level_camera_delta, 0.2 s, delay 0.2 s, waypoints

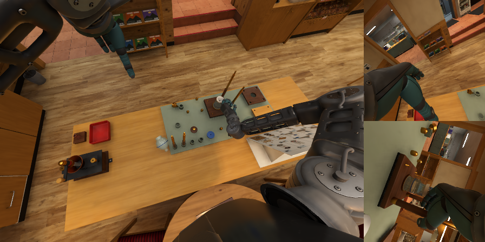R 316 670 401, 62 32 72, -76 0 66, 30, tips 15 24 124, 23 70 125, 6 69 125, -10 40 66. L -158 234 280, 0 100 0, 52 0 -86, 96, tips 15 12 123, 21 -106 124, 4 -106 125, -13 -107 122. Head -31 67. Camera 798, 0 92 39, 100 0 0

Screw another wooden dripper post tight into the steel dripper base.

R502500496500455500501i500500500m500500500r499500500 L500500500500499500500
